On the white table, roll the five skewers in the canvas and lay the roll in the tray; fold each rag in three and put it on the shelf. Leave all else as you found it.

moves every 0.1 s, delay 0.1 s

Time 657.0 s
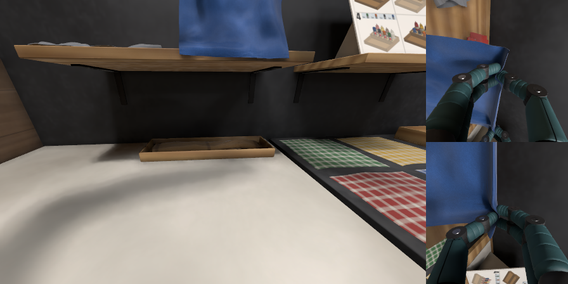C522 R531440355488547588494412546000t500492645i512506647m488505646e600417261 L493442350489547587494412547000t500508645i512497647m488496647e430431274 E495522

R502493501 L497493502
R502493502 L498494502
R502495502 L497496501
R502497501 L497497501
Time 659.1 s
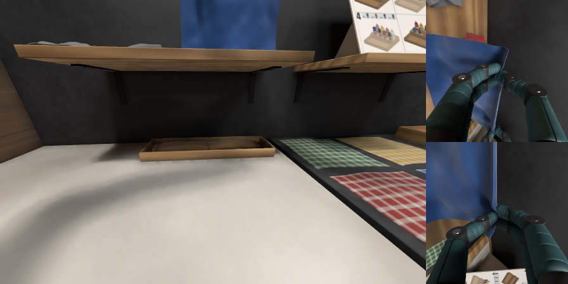C522 R531442358489545588494411545000t500492645i512506647m488505646e599418262 L492444353490545588495411545000t500508645i512497647m488496647e430432274 E495522

R502511506503501500500 L497510506503500500500e496503501
R502511507503501500500 L497510507503500500500
R502510507504501500500 L497509507504500501500
R502510507504501500500 L496509507504499501500
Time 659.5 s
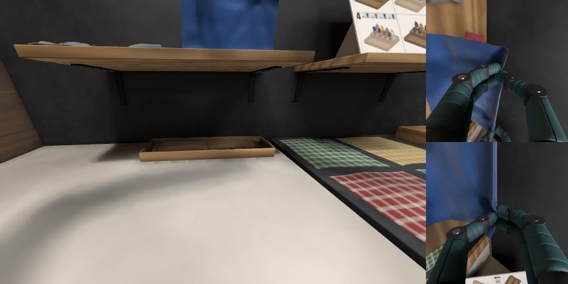C522 R531446360489540591495408540000t500492645i512506647m488505646e599420264 L492447356490540591496408540000t500507645i512497647m488496647e429434275 E495522

R502511507504501501500e500502502 L496510507504499500500
R502511507504501501500e499503503 L497510507504500500500
R502511507504501500500 L496510507505500501500
R502511507505501500500 L496510507505499501500
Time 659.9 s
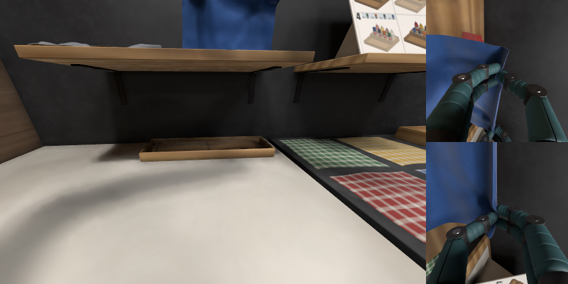C522 R530450363489534593496406534000t500492645i512506647m488505646e599422266 L492451359490534594497406534000t500507645i512497647m488496647e428437276 E495522

R502512507505501500500 L497511508505499501500
R503511507505501501500 L497510507505500500500
R503511506505501501500 L497510506504500500500
R502511504502501500500 L496510504
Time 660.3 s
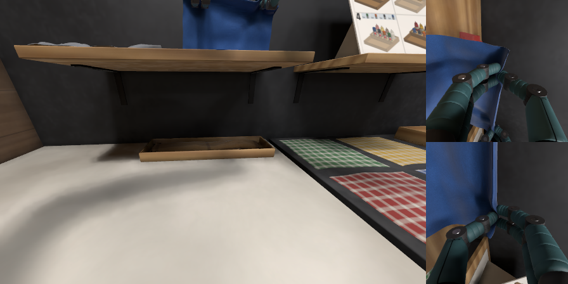C522 R530455365489527596497404527000t500492645i512506647m488505646e599426269 L492455361490528596497404528000t500507645i512497647m488496647e428440277 E495522

R503511502499501500500 L497510501499499500500
R503509499497500500500 L497509498497499500500
R504509496495500499500 L498508496496499500500
R504508494495501499500 L498507495495500500500
